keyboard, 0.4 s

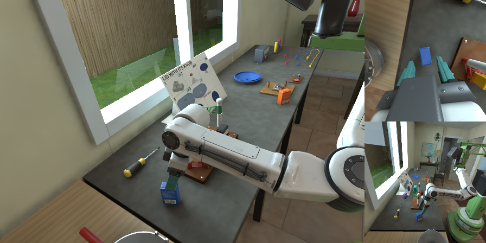R -80 505 461, -33 94 5, 16 0 99, 57. Base. Camera 622, -5 54 84, 100 10 0

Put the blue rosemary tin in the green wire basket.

> a13 f37 w3 j1 x40
